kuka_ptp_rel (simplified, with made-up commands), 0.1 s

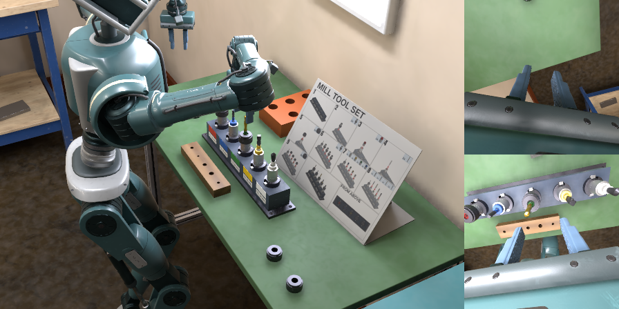R joints 113 24 -104 113 -73 78 67, 371 -48 1053, 1 0 -100, 30 -95 0, 58. L joints 114 109 -103 128 -90 103 -88, 258 449 1027, -1 0 -100, -95 30 1, 34. Torso joints 432. Base. Camera 35 -1441 2014, 17 77 -61, 98 -21 0

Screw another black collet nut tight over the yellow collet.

R: PTP_REL {A1 0.11, A2 2.96, A3 -1.14, A4 2.99, A5 -1.16, A6 -0.70, A7 -4.01}
L: PTP_REL {A1 -0.02, A2 0.02, A3 -0.05, A4 -0.01, A5 -0.04, A6 -0.06, A7 -0.03}
